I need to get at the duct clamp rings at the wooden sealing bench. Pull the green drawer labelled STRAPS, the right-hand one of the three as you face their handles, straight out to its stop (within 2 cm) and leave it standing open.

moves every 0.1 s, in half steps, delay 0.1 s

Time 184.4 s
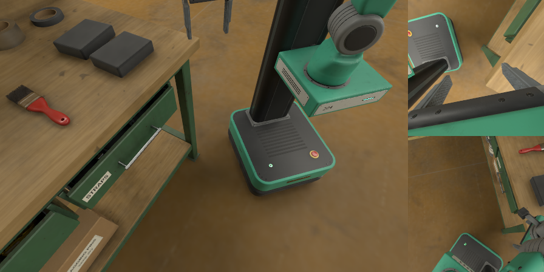C556 R502592409500600500403500476110e593508400

hold
R498500490501500502500
R494500472500502504495
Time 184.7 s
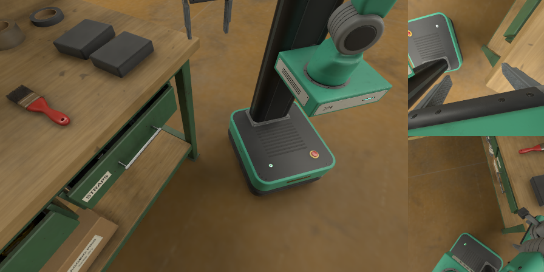C556 R502592409500600500403500476110e593508400

R488502449499506509500
R481506430499508513488
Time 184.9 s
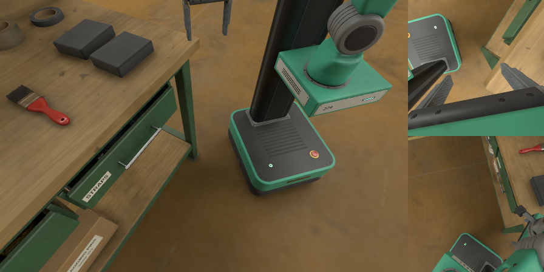C556 R501592405498600500403498477105e594508399

R475512415498510518500
R472520406498514524483
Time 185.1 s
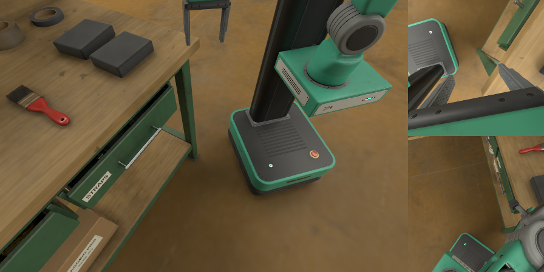C556 R499593397493600500402493480094e595508398

R468528401498516529500
R468532401498518530481
